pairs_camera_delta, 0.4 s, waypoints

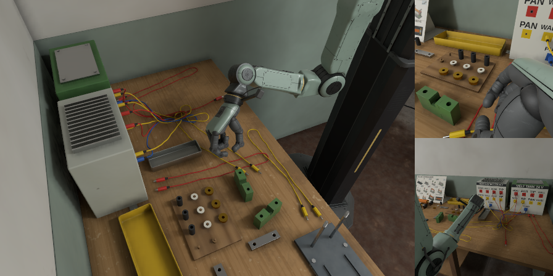R 75 54 984, 28 91 30, -87 37 -34, 6, tips 22 38 129, 24 75 131, 8 52 89, -14 49 80. Base. Camera 827, -1 -67 -74

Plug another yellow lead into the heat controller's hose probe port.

position x=+12 y=+6 z=+9 rotation rx=-0.1 ry=-1.1 rz=-1.3 grip=+1 thumb thumb_x=-1 thumb_y=+0 thumb_z=+0 index index_x=+0 index_y=+0 index_z=+0 middle middle_x=+0 middle_y=+0 middle_z=+0 ring ring_x=+0 ring_y=+0 ring_z=-1 | base forward=+0 left=+0 turn_left=+0.0
